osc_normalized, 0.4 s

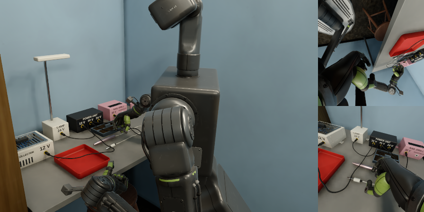R 369 -397 62, 23 40 -89, 85 -53 -1, 16, tips 17 25 106, 17 69 108, 6 43 74, -10 40 66, -21 39 59. L 260 -32 98, 11 -97 19, 12 21 97, 14, tips 17 -27 106, 17 -67 107, 7 -44 74, -10 -41 66, -22 -39 59. Base. Camera -28 733 624, 16 -93 -33, -98 -18 2

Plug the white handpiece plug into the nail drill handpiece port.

[-0.034, 0.120, -0.059, -0.005, -0.026, 0.181, 0.66, 0.000, 0.000, 0.000, 0.000, 0.000, 0.000, 0.000, 0.000, 0.000, 0.000, 0.000, 0.000, 0.000, 0.000, 0.000, 0.000, 0.000, 0.000, 0.000, 0.000, 0.000, 0.70, 0.000, 0.000, 0.000, 0.000, 0.000, 0.000, 0.000, 0.000, 0.000, 0.000, 0.000, 0.000, 0.000, 0.000, 0.000, 0.000, 0.000, 0.000]
